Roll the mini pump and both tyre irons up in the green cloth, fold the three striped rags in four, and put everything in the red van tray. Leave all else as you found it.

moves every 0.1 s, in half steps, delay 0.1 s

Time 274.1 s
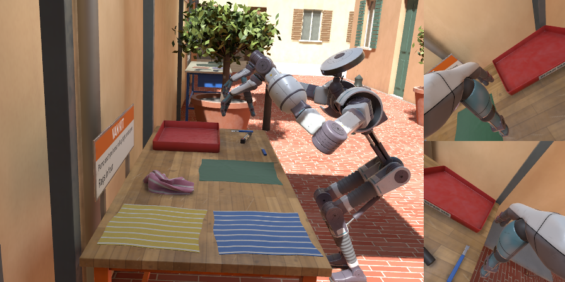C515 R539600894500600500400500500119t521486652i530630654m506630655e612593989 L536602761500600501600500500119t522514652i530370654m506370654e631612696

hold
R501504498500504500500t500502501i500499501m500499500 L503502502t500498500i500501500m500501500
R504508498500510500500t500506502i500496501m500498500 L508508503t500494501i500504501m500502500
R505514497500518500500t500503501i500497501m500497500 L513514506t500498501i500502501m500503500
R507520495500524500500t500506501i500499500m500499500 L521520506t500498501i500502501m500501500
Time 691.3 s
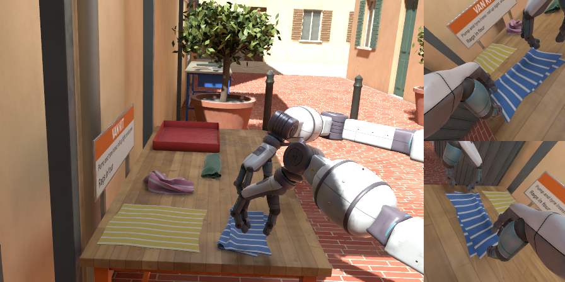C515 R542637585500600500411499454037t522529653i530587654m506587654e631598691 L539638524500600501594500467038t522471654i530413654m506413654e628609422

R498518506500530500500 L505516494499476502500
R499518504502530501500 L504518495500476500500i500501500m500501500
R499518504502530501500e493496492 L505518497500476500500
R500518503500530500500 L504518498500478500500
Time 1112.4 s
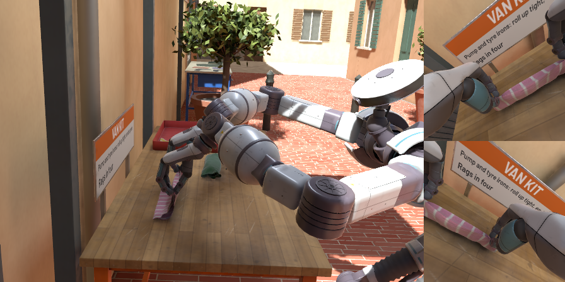C515 R478632628491600500400491500000t521550652i530569654m506565652e569580728 L478632573491600500600509500000t522451652i530431654m506431653e573602477

R534526499499500494500 L536524500499500494500
R531524499501500496500 L531522499499500494500
R530522501501500496500 L530524501501500496500
R529520502 L527522501501500496500
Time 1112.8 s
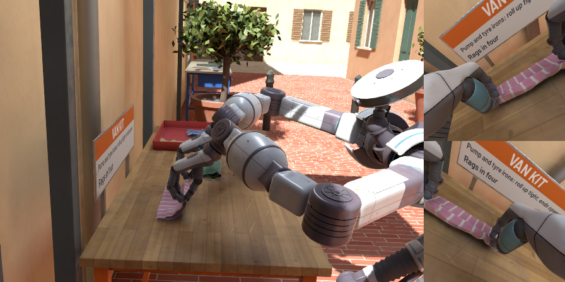C515 R486638628494600500400494500000t521550652i530569654m506565652e570582731 L486638573494600500600506501000t522451652i530431654m506431653e575605474

R528520499501500496500 L527522501
R526520500 L527520501500500497500
R526520500498500496500 L524520499501500496500
R523520500499500494500e508502506 L523518500501500496500e507500491
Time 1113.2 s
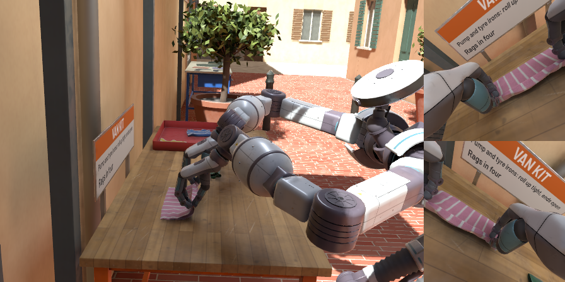C515 R492642628496600500400496500000t521550652i530569654m506565652e571585733 L492643573496600500600504501000t522451652i530431654m506431653e577607472

R521518499 L522518502498500496500
R518516499500500497500 L518516499498500496500
R516516502500500497500 L516514500501500496500
R512512501 L512512501
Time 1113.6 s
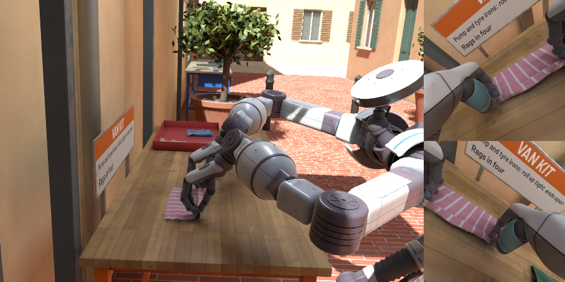C515 R496646628499600500400499500000t521550652i530569654m506565652e572585734 L497646573499600500600501501000t522451652i530431654m506431653e578608471

R508508499500500497500 L507508501
hold
hold
hold
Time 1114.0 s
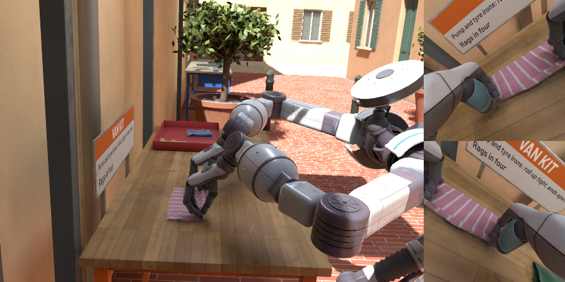C515 R498648628500600499400500500000t521550652i530569654m506565652e572586734 L498648573500600500600500501000t522451652i530431654m506431653e578608471

hold
Rt502513496i500490497
Rt501506498i500494498m500502500 Lt501489496i500508497
R503500500t500497501i500501500m500506502 L503500500t500491497i500507497m500502499
Rt500493501i500503500m500507502 Lt500497499i500503499m500500501
R504500501t500493501i500504500 L506500499t499506501i500496500m500495501
R507500501t500493500i500506500m500505500 L507500501t499508502i500494501m500494501
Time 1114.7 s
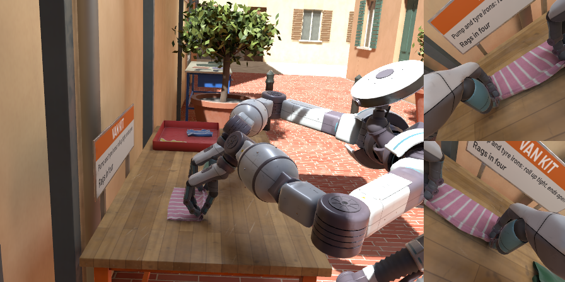C515 R498648628500600499400500500007t521545653i530571654m506572654e572586734 L499648573500600500600500501002t522452652i530430654m506429654e579608470

R510500500t500497500i500503500m500502500 L509500502t499508501i500494501
R510500500t500495500i500505500m500505500 L510500500t500507501i500494501m500495501
R513500500t500497500i500503500m500503500 L513500500t500504500i500497500m500498500
R516498500t500495500i500505500m500505500 L516498500t500505500i500496500m500496500
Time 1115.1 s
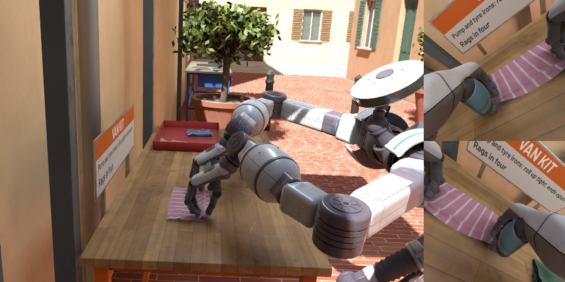C515 R501648628500600499400500500017t521539653i530577654m506577654e573586735 L501648573499600500600501501018t521461653i530423655m506423655e579608470

R517496501t500497500i500502500m500503500 L518496499t500502500i500498500m500498500
R517496501t500495500i500504500m500505500e505492504 L518494499t500504500i500496500m500495500
R516494500t500497500m500503500e505490504 L514494501t500502500i500498500m500498500
R510490500t500495500i500505500m500504500e505488504 L509490502t500505500i500495500m500495500
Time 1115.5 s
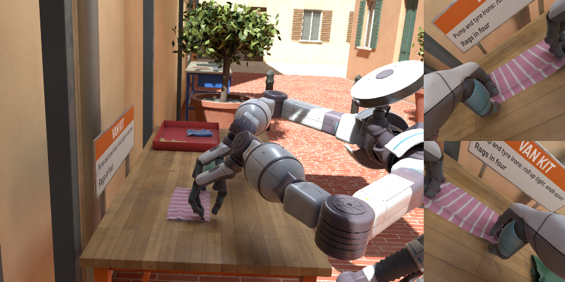C515 R505647628500600499400500500027t521534653i530581654m506582654e574585736 L505647573499600500600501501026t521465653i530419655m506419655e580608468

R504482501t501497500i500503500e501492498 L504484501t500502500i500498500m500498500
R503478500t501496500i500504500m500504500e501488498 L503478500t500505500i500495500m500495500
R501470498e501488498 L503472500t500502500i500498500m500498500
R503470500t500496500i500504500m500504500e503484500 L503470500t500505500i500495500m500495500
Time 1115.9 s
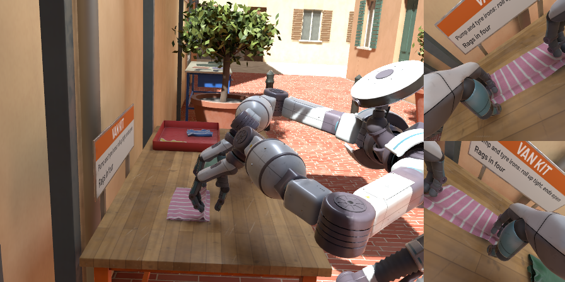C515 R505642628500600499400500500035t522530653i530586654m506586654e574582736 L506642573499600500600500501035t521469653i530414655m506414655e580606468

R500476500502494501500e505490504 L499474502500506500500t500502500i500498500m500498500
R498478499502482501500t500496500i500504500m500504500e508492509 L494478501500516500500t500505500i500496500m500496500
R497484498500474500500 L488484499500526500500t500502500i500498500m500499500
R495484496498472499500t500497500i500503500m500503500 L481484498500528500500t500504500i500496500m500497500
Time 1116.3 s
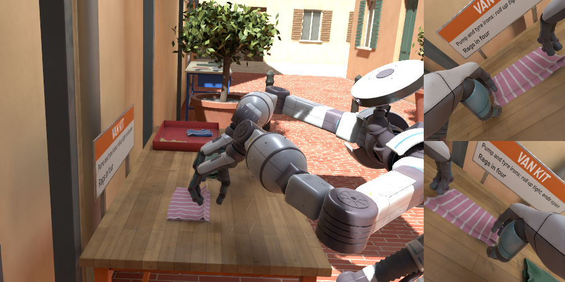C515 R505637627499600500401499488044t521526653i530590654m506590654e576581738 L504637573499600500599501489043t521473653i530410655m506410655e581604467

R495486493498472499500t500497500i500503500m500503500 L474486497500528500500i500498500
R496488492500470500500t500497500 L467488500500530500500t501504500i500497500m500496500e501494498
R496490492500474500500t500497500i500502500m500502500 L467490500500526500500m500498500
R495492493500480500500 L474494500500520500500i500498500m500498500
